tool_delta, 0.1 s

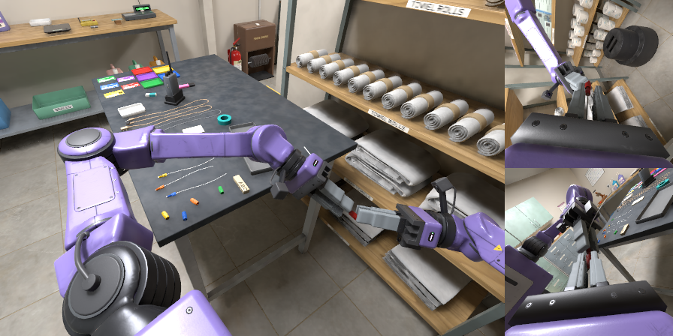R 229 416 308, -96 2 26, 24 51 83, 11. L 188 408 323, 78 46 -43, -38 89 26, 18. Camera 554, 0 68 74, 100 0 0

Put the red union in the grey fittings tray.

R500500500500500500494 L506499501495477477500
